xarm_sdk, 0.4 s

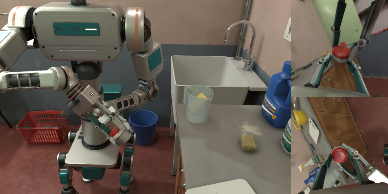R 502 213 111, 14 69 -71, -23 -67 -70, 61. L 500 243 76, 87 47 13, 45 -68 -57, 61. Camera 1204 361 661, -86 -3 -50, -4 100 0
right.set_servo_cartesian([501.6, 212.9, 111.3, -135.4, 3.7, -15.3])
right.set_gripper_position(358)
left.set_servo_cartesian([500.2, 243.4, 76.2, -77.5, -54.0, -71.8])
left.set_gripper_position(357)

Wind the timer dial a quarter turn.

right.set_servo_cartesian([501.6, 212.9, 111.2, -151.4, 35.8, -58.5])
right.set_gripper_position(273)
left.set_servo_cartesian([500.2, 243.3, 76.4, -77.6, -54.0, -71.8])
left.set_gripper_position(270)
